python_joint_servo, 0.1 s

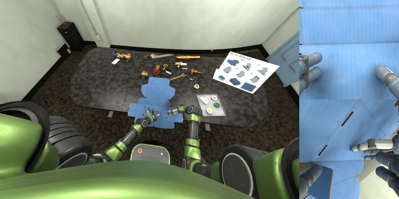R joints 8 -7 100 23 -65 -132, 480 -129 826, 8 78 -63, -71 49 51, 76, tips 0 -48 145, 12 45 147, -12 46 147. L joints -29 -15 91 45 -25 58, 487 22 771, 81 -1 -58, -8 -99 -9, 76, tips 0 46 145, 12 -46 147, -12 -47 146. Torso joints 655. Base. Camera 95 8 1644, 50 6 -86, 13 -99 0
right.servo_j([0.139, -0.124, 1.751, 0.397, -1.130, -2.305])
right.gripper.move(0.076)
right.move_thumb(0.000, -0.048, 0.145)
right.move_index(0.012, 0.045, 0.147)
right.move_middle(-0.012, 0.046, 0.147)
left.servo_j([-0.498, -0.261, 1.591, 0.785, -0.430, 1.013])
left.gripper.move(0.076)
left.move_thumb(0.000, 0.046, 0.145)
left.move_index(0.012, -0.046, 0.147)
left.move_middle(-0.012, -0.047, 0.146)
torso.move(0.655)
base.move(0.000, 0.000, 0.000)

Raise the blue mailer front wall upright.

right.servo_j([0.175, -0.198, 1.823, 0.338, -1.211, -2.010])
right.move_thumb(0.000, -0.047, 0.145)
right.move_index(0.012, 0.046, 0.147)
left.servo_j([-0.447, -0.202, 1.617, 0.638, -0.685, 1.262])
left.gripper.move(0.075)
left.move_thumb(0.000, 0.046, 0.146)
left.move_middle(-0.012, -0.045, 0.147)
